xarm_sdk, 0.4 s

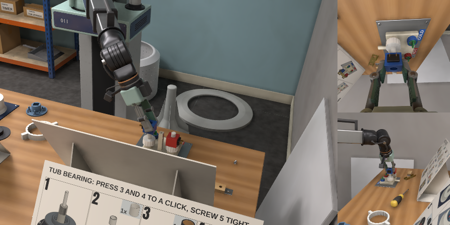R 615 476 105, 1 49 -87, -100 1 0, 33. Base. Camera 1582 765 752, -83 -20 -51, -28 96 8
arm.set_servo_cartesian([615.3, 475.9, 104.7, -179.9, 29.6, -90.6])
arm.set_gripper_position(297)
base.move(0.0, 0.0, 0.0)

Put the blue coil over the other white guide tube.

arm.set_servo_cartesian([615.6, 476.2, 77.8, -179.9, 29.7, -90.6])
arm.set_gripper_position(245)
base.move(0.0, 0.1, 0.0)
